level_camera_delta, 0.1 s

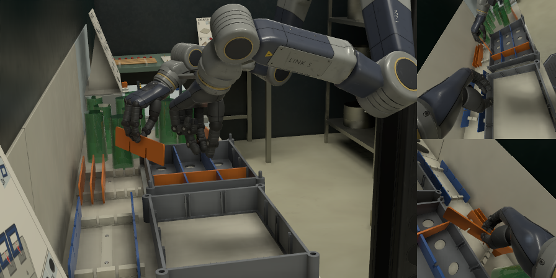R -176 351 1270, -21 97 -14, -76 -25 -60, 0, tips 15 40 123, 23 54 125, 6 54 124, -10 43 56, -22 42 51. L -16 284 938, 0 100 0, 57 0 -82, 15, tips 15 -32 124, 24 -62 125, 6 -61 125, -10 -40 66, -22 -39 60. Base. Camera 475, -1 27 96, 100 3 0

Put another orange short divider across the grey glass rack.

R518501502501482499500t500513495i499494497m499494497r500500500l501499500 L500500500500500500499t500499500m500500500r500500500l501500499 B500500500
